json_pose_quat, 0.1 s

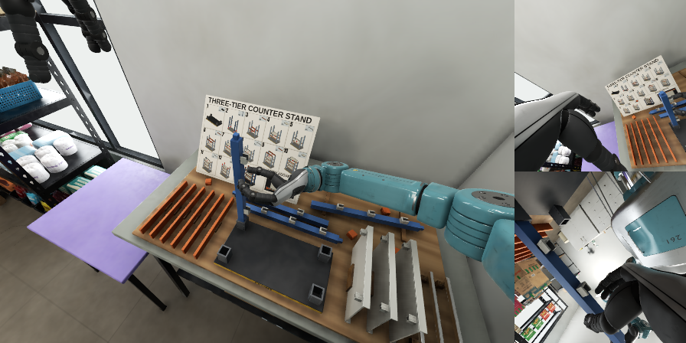R 488 19 1067, 36 91 19, -93 37 0, 40, tips 15 20 124, 21 74 126, 4 74 125. L 418 221 1355, 0 0 -100, -100 0 0, 96, tips 15 12 123, 21 -106 124, 4 -106 125. Base. Head 0 44. Camera 131 0 1429, 72 -1 -69, -1 -100 0
{"right": {"position": [0.488, 0.019, 1.067], "rotation": [0.639, -0.359, 0.526, 0.432], "gripper": 0.040, "thumb": [0.015, 0.020, 0.124], "index": [0.021, 0.074, 0.126], "middle": [0.004, 0.074, 0.125]}, "left": {"position": [0.418, 0.221, 1.355], "rotation": [0.001, 0.707, -0.707, 0.001], "gripper": 0.096, "thumb": [0.015, 0.012, 0.123], "index": [0.021, -0.106, 0.124], "middle": [0.004, -0.106, 0.125]}, "base": [0.000, 0.000, 0.000], "head": [-0.008, 0.760]}

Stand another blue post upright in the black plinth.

{"right": {"position": [0.484, -0.013, 1.072], "gripper": 0.039, "thumb": [0.015, 0.019, 0.124], "index": [0.022, 0.074, 0.126]}}
